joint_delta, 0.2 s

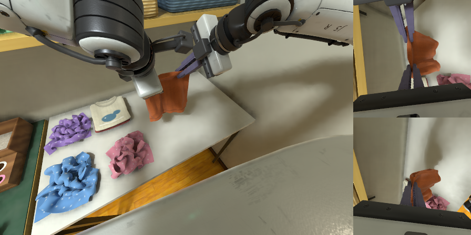R joints 115 64 -96 128 -98 62 146, 489 -166 1082, 59 33 -73, -75 -11 -65, 8. L joints 133 8 -109 112 -99 62 22, 475 -62 1084, 66 -18 -73, -75 -11 -65, 7. Torso joints 348. Base. Head -20 52. Camera 140 -26 1310, 58 -21 -79, -34 -94 0

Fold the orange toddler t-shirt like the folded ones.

R469496490505415459528499 L492488468509424497540497
